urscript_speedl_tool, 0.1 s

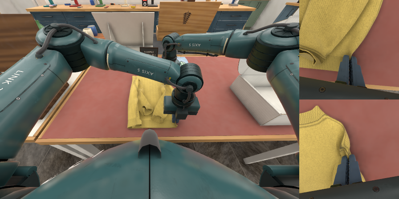R 93 364 455, 1 100 0, 96 -1 28, 3. L 107 365 210, 3 100 0, 100 -3 -7, 4. Base. Head 0 49. Camera 380, 0 75 66, 100 0 0

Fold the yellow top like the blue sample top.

speedl(in_tool([0.010, -0.020, -0.030, -0.25, 0.00, 0.16]), a=5) # right
rq_move(249) # right
speedl(in_tool([-0.002, -0.021, -0.038, -0.24, -0.03, -0.08]), a=5) # left
rq_move(251) # left
set_base([0.000, 0.000, 0.00])
set_head([0.00, 0.00])
